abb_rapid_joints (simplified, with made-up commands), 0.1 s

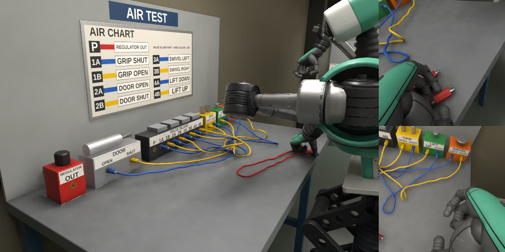R joints 141 109 -85 116 -74 108 -143, 309 -423 283, -18 40 -90, 93 -21 -29, 20, tips 16 22 106, 17 72 108, 6 43 74, -10 40 66, -22 40 59. L joints 97 -1 -111 123 -150 63 -62, 225 -215 -3, -21 -33 -92, -83 56 -1, 11, tips 18 -28 106, 18 -66 107, 6 -43 74, -10 -40 66, -22 -39 59. Torso joints 197. Base. Camera 35 917 404, 54 -80 -27, -83 -56 0
T_ROB_R: MoveAbsJ [141.4,108.8,-85.4,116.4,-74.1,107.9,-143.1], v10, fine, tool0;
T_ROB_R: g_MoveTo 20.5;
T_ROB_R: Set_thumb [16.3,22.0,105.9];
T_ROB_R: Set_index [16.6,71.6,107.8];
T_ROB_R: Set_middle [6.0,43.3,74.2];
T_ROB_R: Set_ring [-9.8,40.0,65.8];
T_ROB_R: Set_little [-21.6,39.5,59.1];
T_ROB_L: MoveAbsJ [97.0,-1.3,-110.9,123.1,-149.8,62.6,-61.9], v10, fine, tool0;
T_ROB_L: g_MoveTo 11.2;
T_ROB_L: Set_thumb [17.8,-28.5,106.3];
T_ROB_L: Set_index [17.6,-66.2,107.4];
T_ROB_L: Set_middle [5.8,-43.1,73.7];
T_ROB_L: Set_ring [-9.9,-40.1,66.0];
T_ROB_L: Set_little [-21.5,-39.5,59.5];
Set_torso [197.2];
Set_base [0.0,0.0,0.0];

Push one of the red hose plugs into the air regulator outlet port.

T_ROB_R: g_MoveTo 20.6;
T_ROB_R: Set_thumb [16.2,21.5,106.1];
T_ROB_R: Set_index [16.4,71.5,107.8];
T_ROB_R: Set_middle [6.3,43.6,73.8];
T_ROB_R: Set_ring [-9.8,40.0,65.9];
T_ROB_R: Set_little [-21.4,39.5,58.8];
T_ROB_L: MoveAbsJ [96.8,-0.9,-111.0,123.2,-150.3,62.2,-61.7], v20, fine, tool0;
T_ROB_L: g_MoveTo 5.3;
T_ROB_L: Set_thumb [17.8,-32.5,106.3];
T_ROB_L: Set_index [18.6,-61.2,107.4];
T_ROB_L: Set_middle [5.7,-43.1,73.8];
T_ROB_L: Set_little [-21.4,-39.5,59.6];
Set_base [0.1,0.0,0.0];
